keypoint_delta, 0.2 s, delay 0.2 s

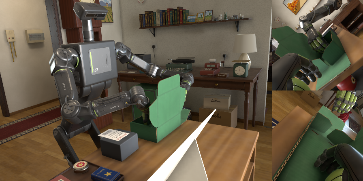R 42 456 1029, 0 100 1, 65 -1 76, 47, tips 15 16 124, 21 78 126, 3 77 125, -12 78 121, -28 80 110. L 226 432 1283, -15 85 -50, 50 51 71, 40, tips 15 -19 125, 21 -75 126, 4 -74 125, -13 -74 122, -28 -77 109. Base. Camera 490, -2 25 97, 100 7 0

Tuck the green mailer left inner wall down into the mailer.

R505525493496499496502499503t500500500i500499500m500500500r500500500l501500499 L489515478491491488509509513t500491500i500510500m500510500r500511500l500509500 B500500500
